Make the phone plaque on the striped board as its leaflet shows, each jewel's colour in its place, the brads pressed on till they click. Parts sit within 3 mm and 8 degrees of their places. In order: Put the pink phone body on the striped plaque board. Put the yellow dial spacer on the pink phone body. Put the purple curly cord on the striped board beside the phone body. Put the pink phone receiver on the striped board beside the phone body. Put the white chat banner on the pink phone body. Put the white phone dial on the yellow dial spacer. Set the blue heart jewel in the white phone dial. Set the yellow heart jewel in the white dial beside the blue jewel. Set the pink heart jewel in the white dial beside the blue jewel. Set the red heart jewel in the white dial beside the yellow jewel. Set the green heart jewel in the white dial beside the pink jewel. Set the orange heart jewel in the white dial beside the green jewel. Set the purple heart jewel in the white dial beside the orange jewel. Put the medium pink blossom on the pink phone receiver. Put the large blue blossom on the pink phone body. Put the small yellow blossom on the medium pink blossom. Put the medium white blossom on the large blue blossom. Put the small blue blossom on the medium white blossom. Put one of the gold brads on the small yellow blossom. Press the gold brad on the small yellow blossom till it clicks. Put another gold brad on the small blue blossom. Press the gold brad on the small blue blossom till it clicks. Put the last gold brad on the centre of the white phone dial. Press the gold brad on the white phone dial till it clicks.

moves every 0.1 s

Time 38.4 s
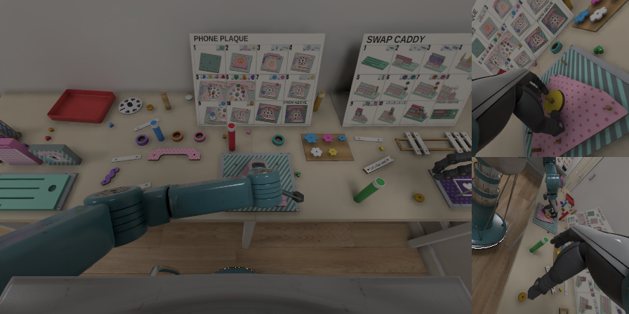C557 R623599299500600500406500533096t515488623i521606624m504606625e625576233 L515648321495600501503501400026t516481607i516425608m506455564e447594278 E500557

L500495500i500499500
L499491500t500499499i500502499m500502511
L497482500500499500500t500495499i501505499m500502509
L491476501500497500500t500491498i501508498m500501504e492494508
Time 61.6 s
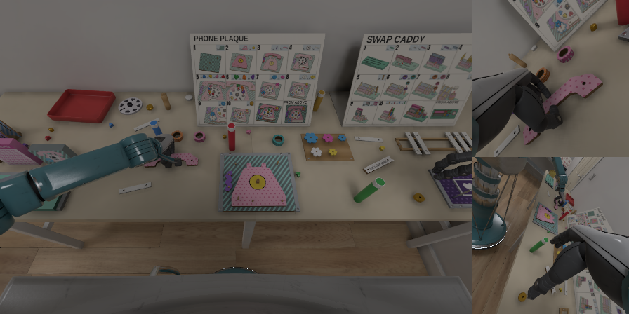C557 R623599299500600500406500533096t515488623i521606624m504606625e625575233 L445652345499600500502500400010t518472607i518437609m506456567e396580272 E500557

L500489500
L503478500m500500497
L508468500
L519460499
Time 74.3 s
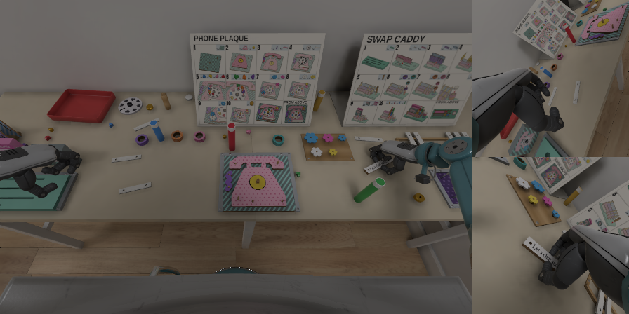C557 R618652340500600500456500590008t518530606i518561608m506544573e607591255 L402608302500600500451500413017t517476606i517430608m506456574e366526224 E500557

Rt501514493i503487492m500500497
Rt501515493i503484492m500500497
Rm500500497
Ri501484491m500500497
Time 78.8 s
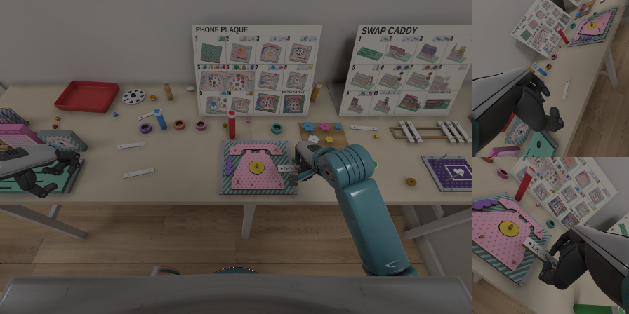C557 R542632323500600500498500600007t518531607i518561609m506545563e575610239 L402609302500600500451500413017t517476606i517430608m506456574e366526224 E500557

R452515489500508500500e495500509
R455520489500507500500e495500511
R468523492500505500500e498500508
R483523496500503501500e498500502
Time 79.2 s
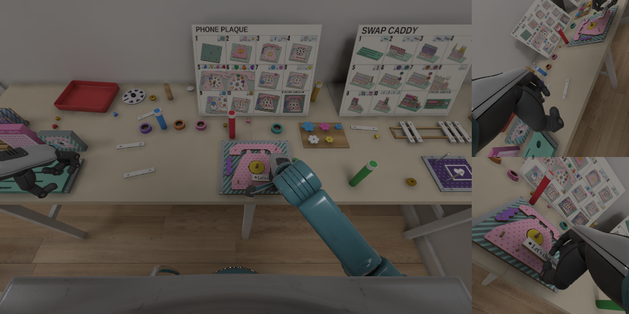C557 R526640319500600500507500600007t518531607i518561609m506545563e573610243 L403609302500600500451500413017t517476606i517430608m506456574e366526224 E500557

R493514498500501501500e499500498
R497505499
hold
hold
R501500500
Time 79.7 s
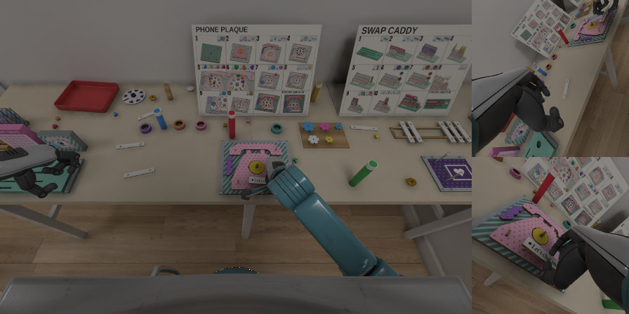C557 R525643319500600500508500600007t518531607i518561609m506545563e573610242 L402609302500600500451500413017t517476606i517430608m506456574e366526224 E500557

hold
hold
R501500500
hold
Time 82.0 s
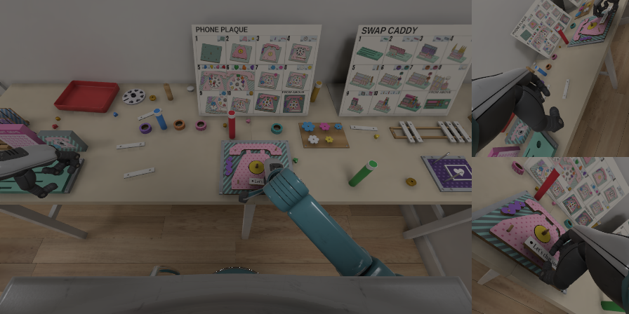C557 R525646320505600501506498600007t517531607i518561609m506545563e572610243 L403609302500600500451500413017t517476606i517430608m506456574e366526224 E500557

R500505500
R500506499
hold
R500503499
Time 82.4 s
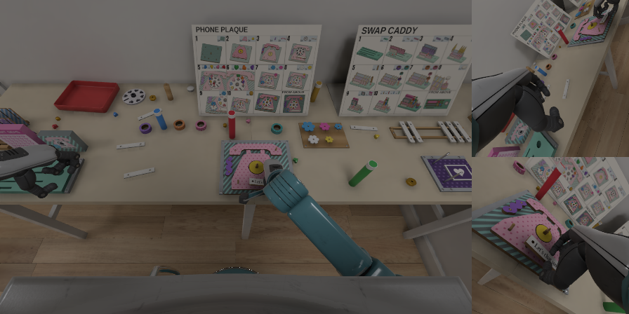C557 R525647320505600501506498600007t517531607i518561609m506545563e572610242 L402609302500600500451500413017t517476606i517430608m506456574e366526224 E500557

hold
hold
R500499500
R500496499
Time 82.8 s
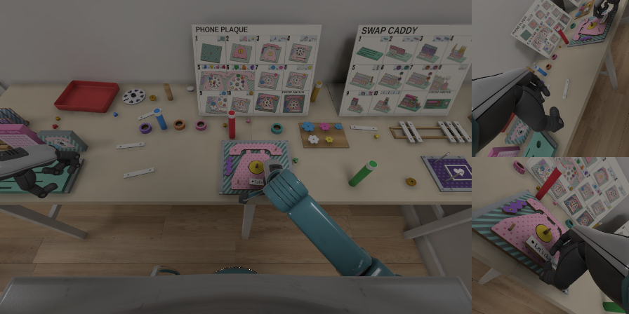C557 R525647319505600501506499600007t517531607i518561609m506545563e572610242 L402609302500600500451500413017t517476606i517430608m506456574e366526224 E500557

R500495500
hold
R500499500
hold
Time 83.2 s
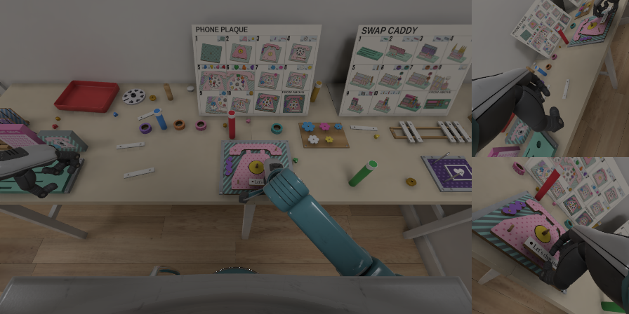C557 R525646319505600501506499600007t517531607i518561609m506545563e572610242 L403609302500600500451500413017t517476606i517430608m506456574e366526224 E500557

Rt502515492i503483489
hold
hold
R499500500
hold
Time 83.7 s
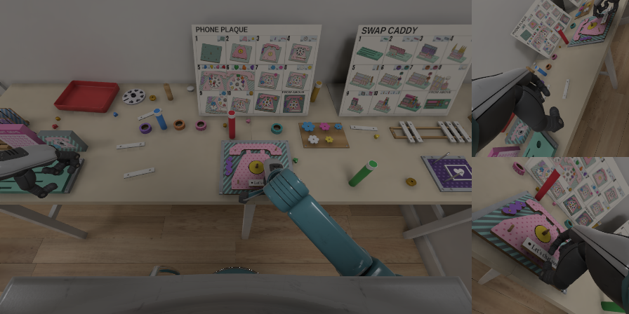C557 R525646319505600501506499600007t518531607i521561609m506545563e572610242 L402609302500600500451500413017t517476606i517430608m506456574e366526224 E500557

hold
hold
R500500500500501500500
R501500500500502499500e502499504
R501500500500502499500e503499505
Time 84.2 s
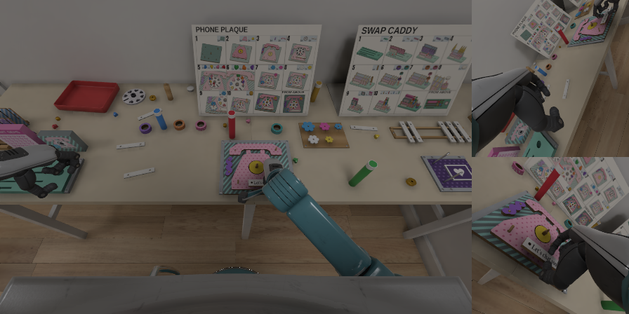C557 R525646319505600501507498600007t518531607i521561609m506545563e572610243 L402609302500600500451500413017t517476606i517430608m506456574e366526224 E500557

Re502499503
R500501500
R500502500
R500504500
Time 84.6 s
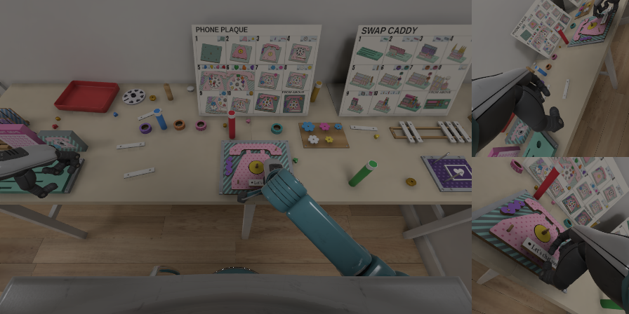C557 R525646319506600501508498600007t518531607i521561609m506545563e573610244 L402609302500600500451500413017t517476606i517430608m506456574e366526224 E500557

R500505500
R500504500t503515492
R499502500
R499501500
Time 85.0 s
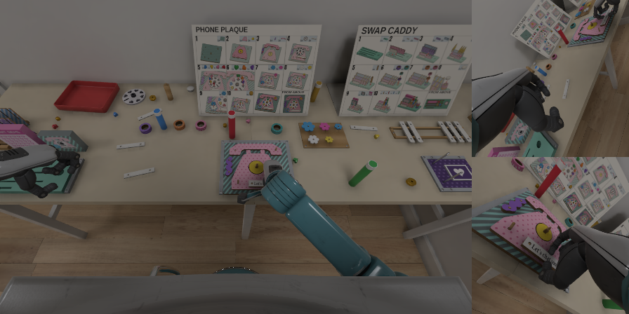C557 R525648319506600501508498600007t518531607i521561609m506545563e572610243 L402609302500600500451500413017t517476606i517430608m506456574e366526224 E500557

hold
hold
R500500500t501508496i500491495
Rt499500500i500499500
Rt500499500i500501500
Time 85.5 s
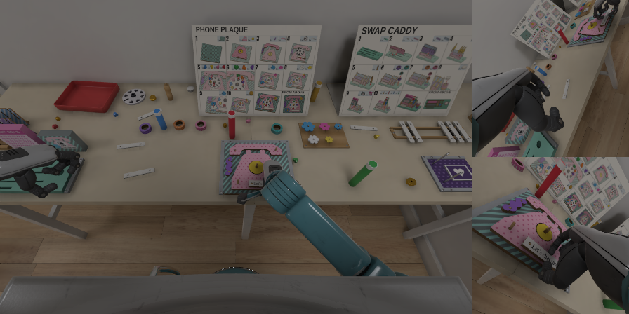C557 R525648319506600501508498600007t518531607i521561609m506545563e573610243 L403609302500600500451500413017t517476606i517430608m506456574e366526224 E500557

Rt500498500i500502500
Rt500497500i500502500
Rt500496500i500503500
Rt500496500i500504500
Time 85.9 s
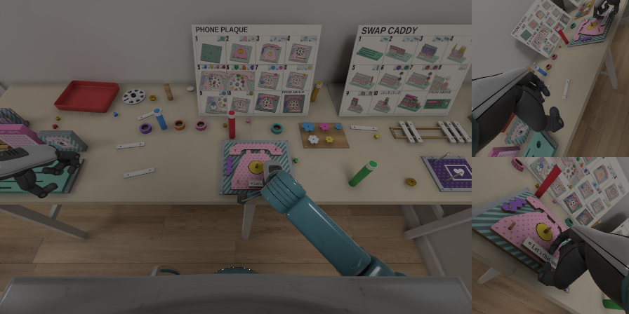C557 R525648319506600501508498600012t518528607i521563609m506545563e572610243 L402609302500600500451500413017t517476606i517430608m506456574e366526224 E500557

Rt500499499i499504499m500499505
Ri498502499m500498507
Rm500498508
R500497500t499501500i498500500m500500506
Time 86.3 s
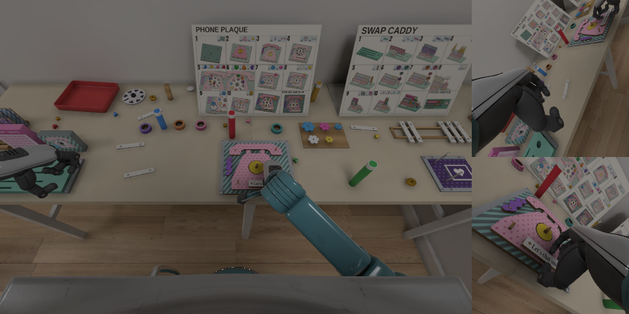C557 R525648319506600501508498600014t518526606i519567608m506543569e572610243 L402609302500600500451500413017t517476606i517430608m506456574e366526224 E500557

R500491500m500501504
R505482499t499497500i498504499m500501503
R513474495
R518471493
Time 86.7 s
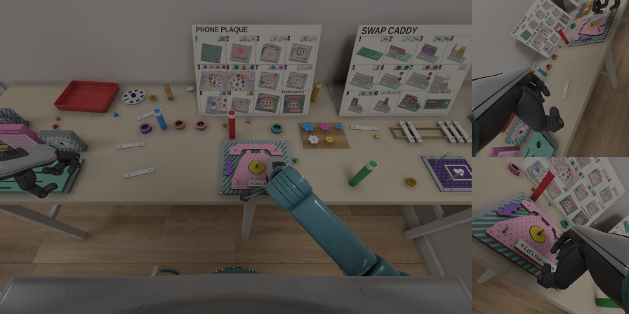C557 R527641319506600501508498600017t517525606i517570607m506544574e574609243 L403609302500600500451500413017t517476606i517430608m506456574e366526224 E500557

R518473494i500501500
R512481496
R505492498
hold
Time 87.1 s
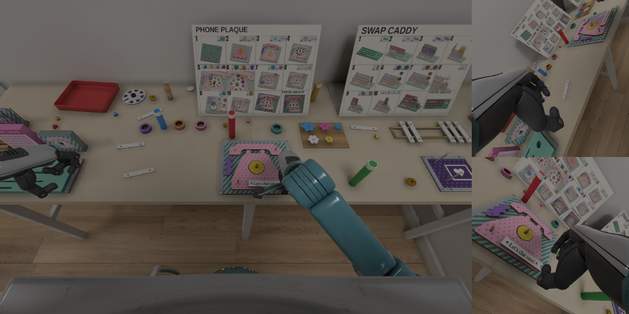C557 R533633317506600501508498600019t517524606i517571607m506544574e578609243 L402609302500600500451500413017t517476606i517430608m506456574e366526224 E500557

R500500500
hold
B500502500
B502506500
B504513500
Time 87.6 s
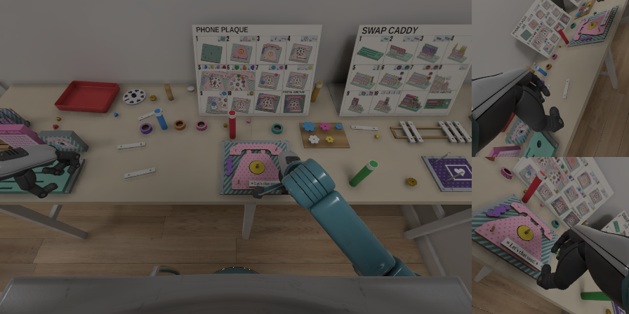C557 R533632317506600501508498600019t517524606i517571607m506544574e577609243 L402608302500600500451500413017t517476606i517430608m506456574e365526224 E500557

B507520500
B509527500
B511533500
B512539500
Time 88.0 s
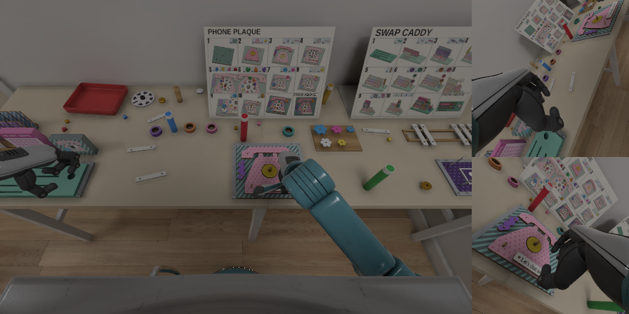C557 R533633317506600501508498600019t517524606i517571607m506544574e577609243 L402608302500600500451500413017t517476606i517430608m506456574e365526224 E500557

B514544500
B515549500
B517554500
B518558500
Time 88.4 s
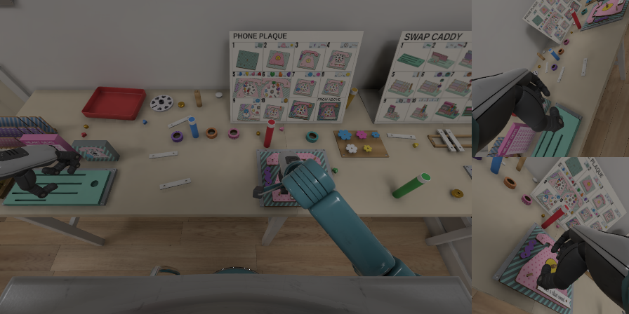C557 R533633317506600501508498600019t517524606i517571607m506544574e577609243 L402608302500600500451500413017t517476606i517430608m506456574e366526224 E500557

B520561500
B520563500
B521565500
B521566500
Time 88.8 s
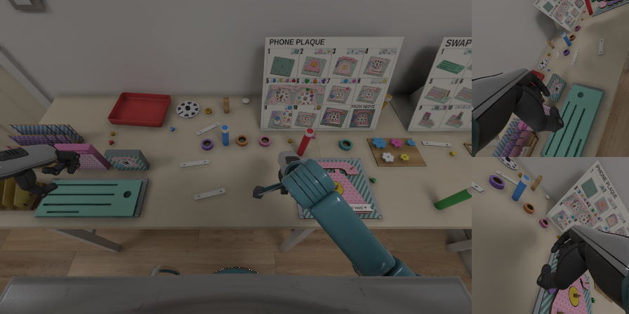C557 R533633317506600501508498600019t517524606i517571607m506544574e574609244 L402609302500600500451500413017t517476606i517430608m506456574e362526225 E500557

B521567500
B521567500
B521566500
B521564500
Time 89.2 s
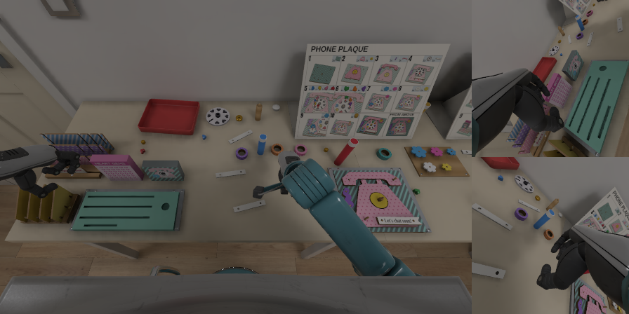C557 R533632317506600501508498600019t517524606i517571607m506544574e578609243 L403609302500600500451500413017t517476606i517430608m506456574e366526224 E500557

B520562500
B519559500
B518556500
B516552500
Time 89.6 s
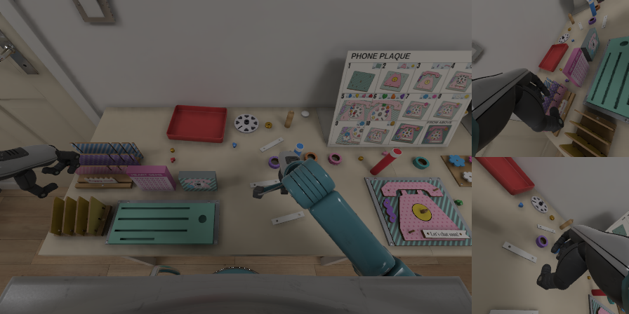C557 R533632317506600501508498600019t517524606i517571607m506544574e578609243 L403609302500600500451500413017t517476606i517430608m506456574e366526224 E500557

B515547500
B513541500
B511535500
B509530500
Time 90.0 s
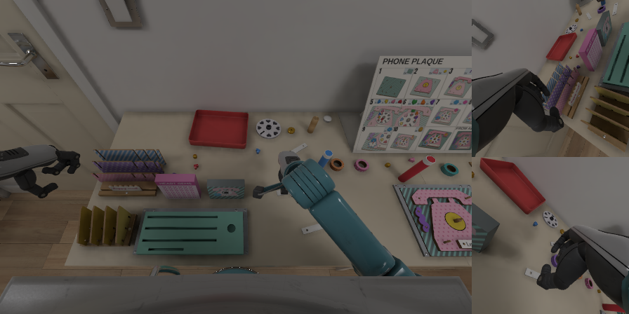C557 R533633317506600501508498600019t517524606i517571607m506544574e578609243 L403609302500600500451500413017t517476606i517430608m506456574e366526224 E500557

B508524500
B506517500
B503510500
hold
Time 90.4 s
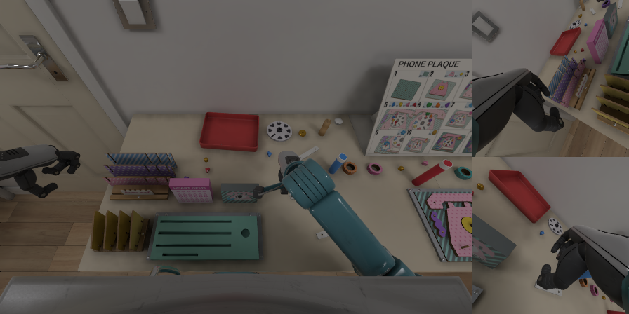C558 R533633317506600501508498600019t517524606i517571607m506544574e578609243 L403609302500600500451500413017t517476606i517430608m506456574e366526224 E500557

hold
hold
hold
hold
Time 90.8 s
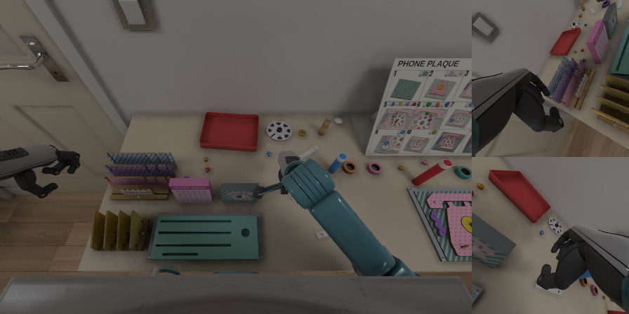C557 R533633317506600501508498600019t517524606i517571607m506544574e577609243 L402609302500600500451500413017t517476606i517430608m506456574e366526224 E500557

hold
hold
R501494506
R502488514
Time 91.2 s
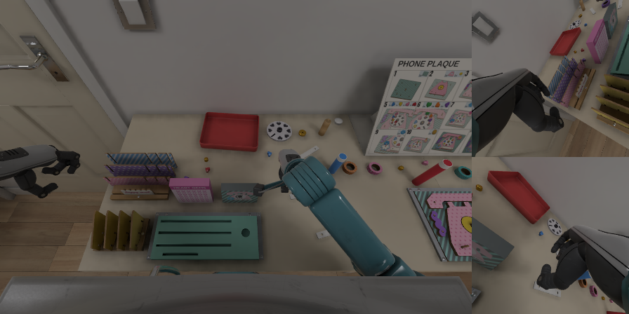C557 R533631318506600501508498600019t517524606i517571607m506544574e577609244 L402609302500600500451500413017t517476606i517430608m506456574e366526224 E500557

R504489526500499501500
R507494537
R509497547500499501500
R509500554500498502500
